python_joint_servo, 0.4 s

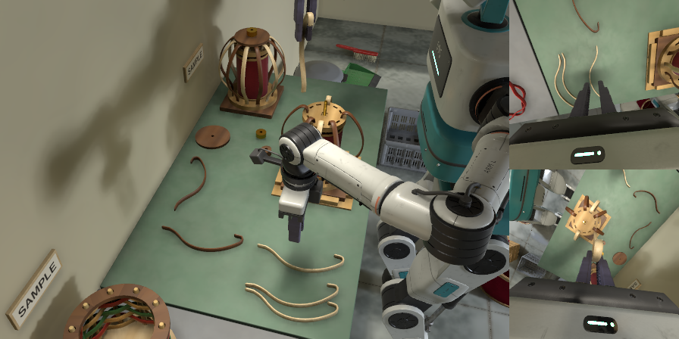R joints 125 15 -91 76 -59 105 -44, 443 -54 393, 1 0 -100, 95 31 1, 11. L joints 101 66 -104 110 -84 82 -147, 420 309 126, -2 -7 -100, -16 -98 8, 21. Torso joints 365. Base. Camera 412 1019 958, 10 -73 -68, -99 -13 -1
right.servo_j([2.178, 0.270, -1.595, 1.322, -1.035, 1.834, -0.766])
right.gripper.move(0.011)
left.servo_j([1.763, 1.152, -1.822, 1.916, -1.458, 1.434, -2.558])
left.gripper.move(0.021)
torso.move(0.365)
base.move(0.000, 0.000, 0.000)

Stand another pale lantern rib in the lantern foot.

right.servo_j([2.111, 0.323, -1.663, 1.420, -1.137, 1.747, -1.252])
right.gripper.move(0.000)
left.servo_j([1.652, 1.109, -1.897, 1.912, -1.620, 1.316, -2.646])
